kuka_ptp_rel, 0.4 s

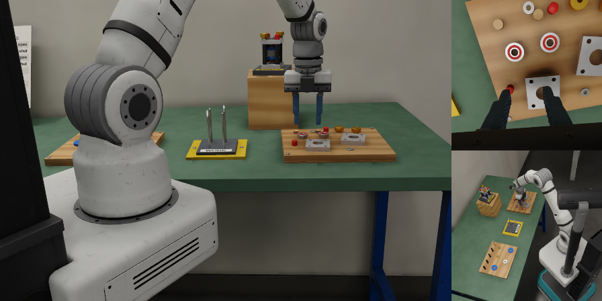R joints 1 37 98 -1 46 -28, 620 -14 86, 0 -1 -100, 45 -89 0, 42. Torso joints 522. Base. Camera -334 -543 383, 72 61 -33, 63 -78 -4

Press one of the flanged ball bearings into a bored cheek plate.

PTP_REL {A1 -0.17, A2 0.29, A3 -0.40, A4 -0.02, A5 0.14, A6 0.18}
